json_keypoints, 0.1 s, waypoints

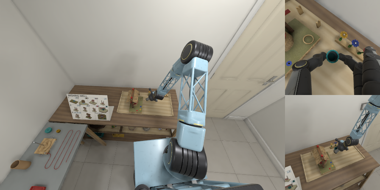R 729 22 93, 58 14 -81, 40 -91 13, 33, tips 0 -30 176, 30 106 172, 0 26 178, -30 97 176. Camera 17 195 998, 64 -7 -76, -10 -99 0
{"arm": {"points": [660.5, 5.4, 189.3, 719.0, 46.1, 89.3, 740.0, -1.8, 95.9], "thumb": [0.0, -30.1, 175.5], "index": [30.3, 105.6, 171.8], "middle": [0.0, 25.9, 177.6], "ring": [-30.3, 97.5, 175.5]}}

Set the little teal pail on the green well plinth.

{"arm": {"points": [670.9, 17.4, 192.6, 722.1, 66.4, 93.9, 745.3, 36.6, 98.5], "thumb": [0.0, -20.4, 172.7], "index": [30.3, 108.3, 170.0], "middle": [0.0, 12.6, 173.5], "ring": [-30.3, 98.0, 175.3]}}
